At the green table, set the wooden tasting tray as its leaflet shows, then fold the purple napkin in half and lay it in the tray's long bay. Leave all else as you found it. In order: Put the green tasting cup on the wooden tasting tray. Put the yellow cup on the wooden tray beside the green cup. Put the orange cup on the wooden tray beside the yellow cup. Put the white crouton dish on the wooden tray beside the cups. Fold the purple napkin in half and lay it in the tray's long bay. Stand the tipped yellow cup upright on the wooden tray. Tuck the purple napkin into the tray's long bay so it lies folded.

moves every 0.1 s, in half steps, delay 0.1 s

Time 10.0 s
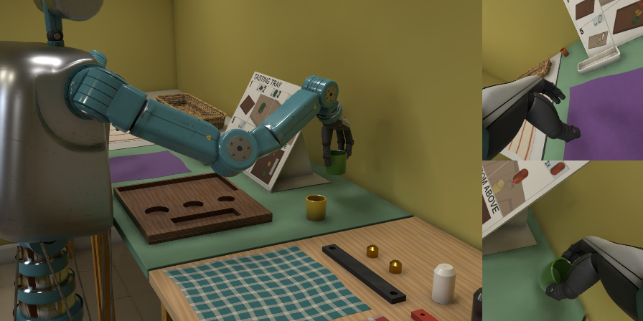C517 R553620643501600500557499582051t515510624i521576625m504576625e491600580 L407617731500600500444500417066t515493625i521413625m504412625e328597731

R420496486500462502500
R420500486500460502500
R420500486500460502500
R420500486500462502500
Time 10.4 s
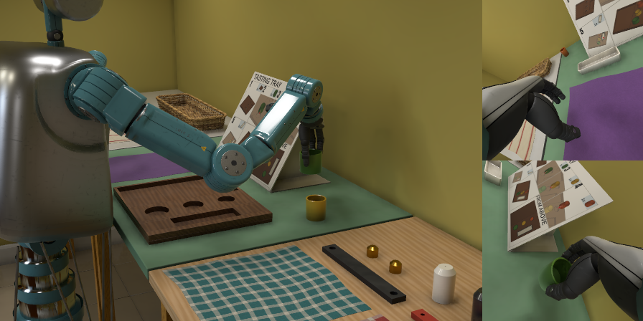C517 R539619640501600500535499594051t515510624i521576625m504576625e489604573 L407617731500600500444500417066t515493625i521413625m504412625e328597731

R418502486500462502500
R418502486500462502500
R420500486500462502500
R420500486500462502500
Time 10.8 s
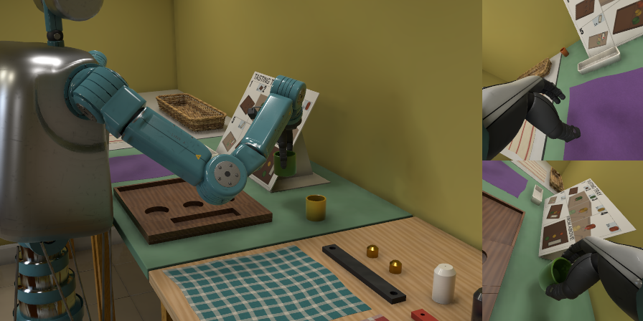C517 R521619637501600500508500600051t515510624i521576625m504576625e485608567 L407617731500600500444500417066t515493625i521413625m504412625e328597731

R420502486500462502500
R420502486500462502500
R420500486500460502500
R420500488500460502500e498494472
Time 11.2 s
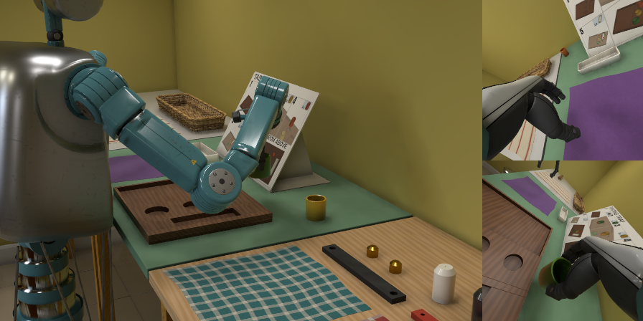C517 R502619634501600501477499597051t515510624i521576625m504576625e482612561 L407617731500600500444500417066t515493625i521413625m504412625e328597731

R420502488500462502500e500492472
R420500486500462502500e496498480
R420500486500462502500e500494480
R420500486500462500500e504490482
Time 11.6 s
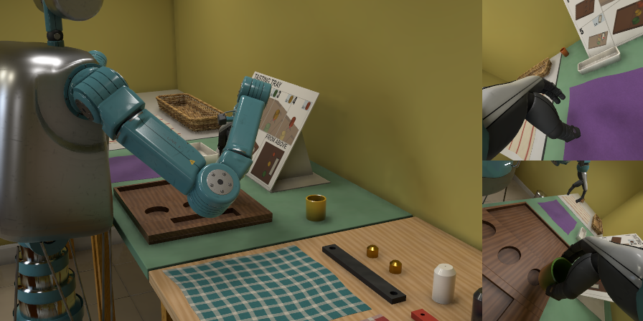C517 R486619631501600501451500587051t515510624i521576625m504576625e482610556 L407617731500600500444500417066t515493625i521413625m504412625e328597731

R420500486500462502500
R422500486500462502500
R426500488500464502500e504492500
R432500488498468500500t500520498e508488498
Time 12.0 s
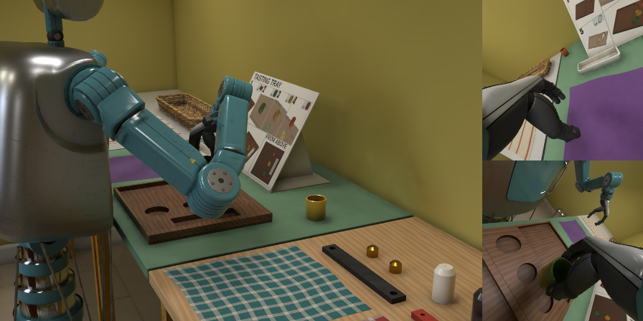C517 R471619629500600501431499572051t515510624i521576625m504576625e482610555 L407617731500600500444500417066t515493625i521413625m504412625e329597731

R448500490500476500500e506494504
R464500494500482502500e500502508
R482500498
hold
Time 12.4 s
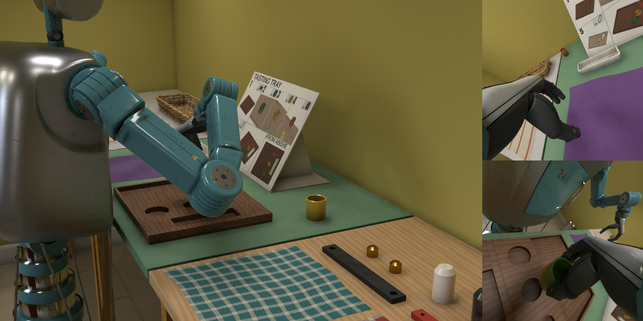C517 R461619627500600500420500560051t514510624i521576625m504576625e483609556 L407617731500600500444500417066t515493625i521413625m504412625e328597731

R498500500
hold
B500501499
B500504492
B500510480
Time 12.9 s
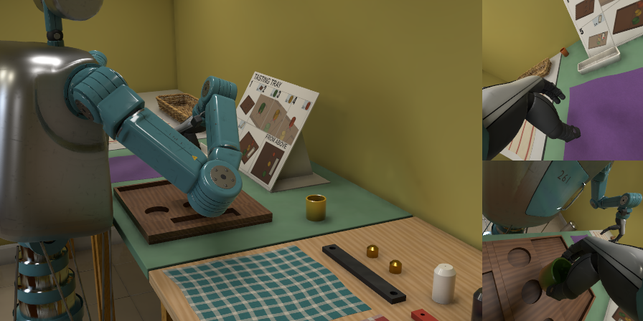C517 R460619626500600500420499560051t514510624i521576625m504576625e482609555 L407617731500600500443500418066t515493625i521413625m504412625e329597732

B500518465
B500525452
B501530441
B502534434
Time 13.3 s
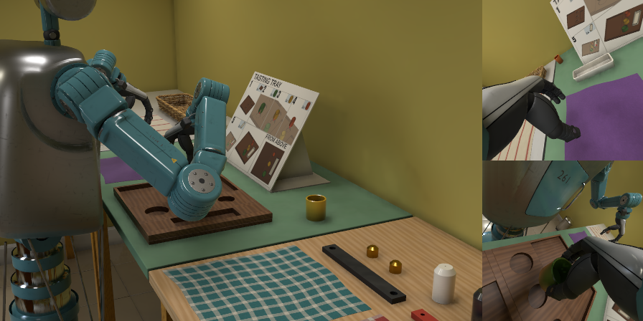C517 R456619622500600501429499571051t514510624i521576625m504576625e467609549 L418617733500600500432500426066t515493625i521413625m504412625e341597745

B502536429
B502536428
B502535430
B501533435
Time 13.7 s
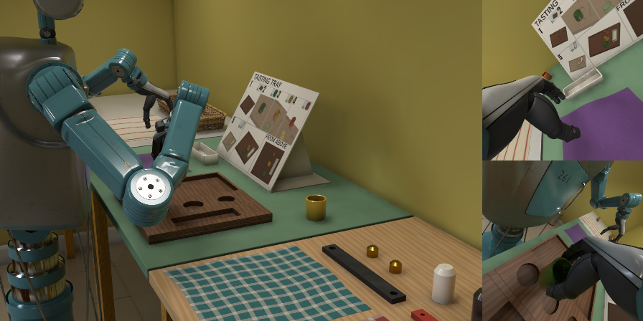C517 R449619617500600501446499584051t514510624i521576625m504576625e444609542 L435617733500600500418500443066t515493625i521413625m504412625e363597761

B501529443
B501523453
B501517466
B500510481
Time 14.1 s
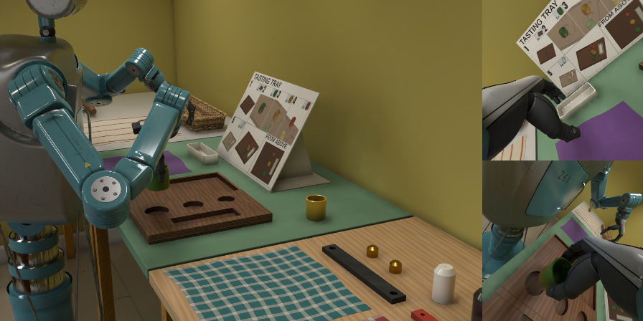C517 R443619614500600501459499591051t514510624i521576625m504576625e430609541 L446617731500600500411500455066t515493625i521413625m504412625e377597768

hold
hold
hold
hold
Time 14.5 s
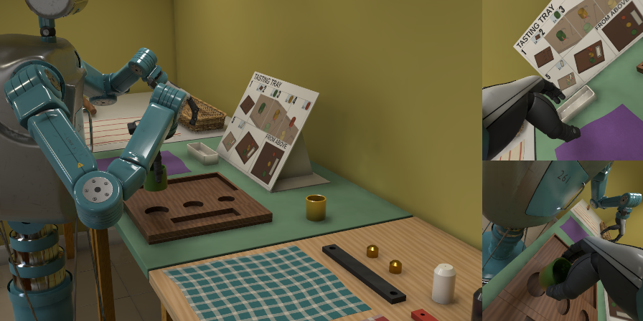C517 R443619614500600501460499592051t514510624i521576625m504576625e426609541 L448617731500600500410500456066t515493625i521413625m504412625e380597770

hold
hold
R500514500 L512502520500498500500
R500530500 L526506544500496500500
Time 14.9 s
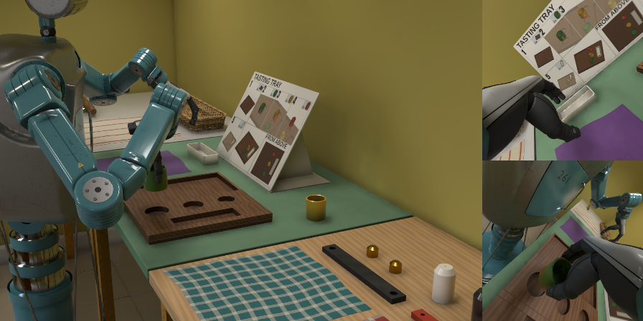C517 R443619614500600501460499592051t514510624i521576625m504576625e426609541 L448617731500600500410500456066t515493625i521413625m504412625e380597770

R500540500 L540510566500494500500
R500544500 L550510580500494500500
R502538502 L554510586500492500500
R500528502t502520497m500493499 L554512590500492498500
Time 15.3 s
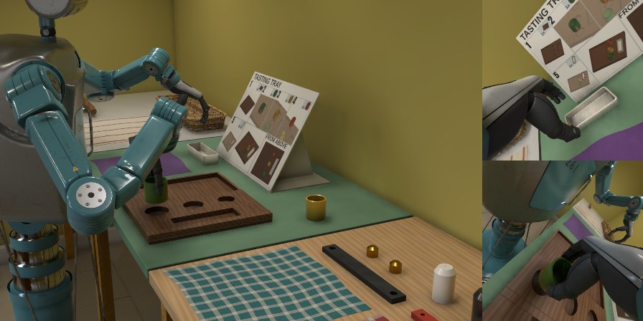C517 R443628614500600501460499592051t514510624i521576625m504576625e422612540 L457619746499600500412499453066t515493625i521413625m504412625e377594772

R500514500 L556512590500492498500
R500504500498500498500 L556512590502492498500
L556512590502492498500
L556512590502492498500
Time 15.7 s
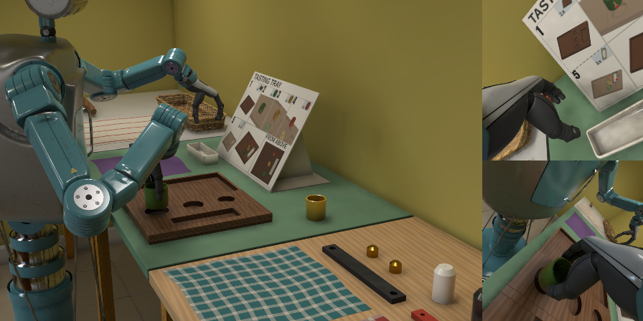C517 R443631614501600500460501592051t515510624i521576625m504576625e421613540 L471622767500600500415500447066t515493625i521413625m504412625e381594771

L556512590500492500500
L556512590500492500500
L556512590502492498500
L556512588502494498500
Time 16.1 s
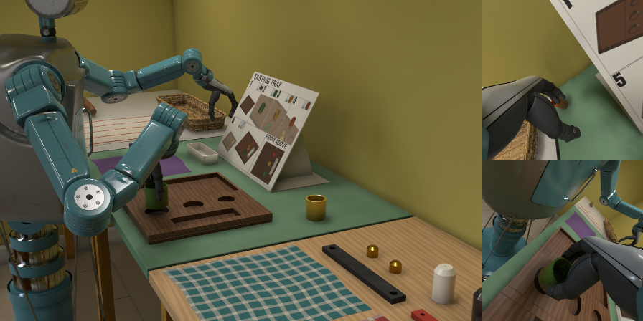C517 R443631614501600500460501592051t515510624i521576625m504576625e421613540 L481624784499600499418499442066t515493625i521413625m504412625e389594769

L554510582502494498500
L548508574502494500500
L538506556502494500500
L526504540
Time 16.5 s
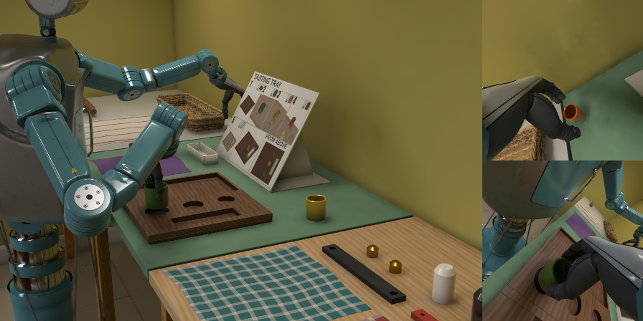C517 R443631614501600500460501592051t515510624i521576625m504576625e421612540 L492626802499600499421499438066t515493625i521413625m504412625e406590763

L516502520502498498500
hold
hold
L500500500
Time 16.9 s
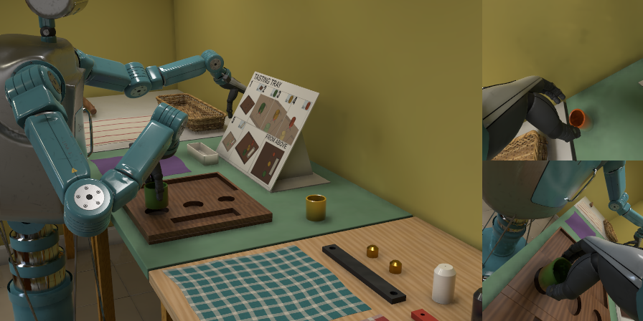C517 R443631614501600500460501592051t515510624i521576625m504576625e421612540 L494627805500600500422500438066t515493625i521413625m504412625e409588762

R500500498
R500504498502500500500
R498508498
R498512498502500500500
R498512498
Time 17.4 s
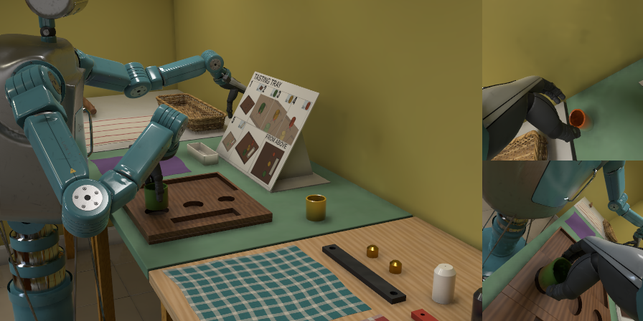C517 R443632614501600501460500592051t515510624i521576625m504576625e420613539 L494627805500600500422500438066t515493625i521413625m504412625e408588762

R500510498
R500510500
R500512500
R500512500
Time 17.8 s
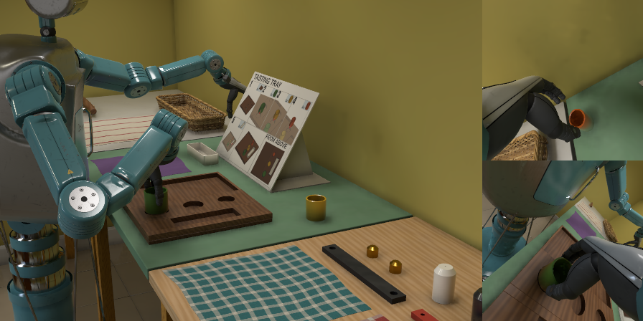C517 R443634614500600501460499592051t515510624i521576625m504576625e418613539 L494627805500600500422500438066t515493625i521413625m504412625e408588762

R500510500
R500510500
R500512500
R500510500
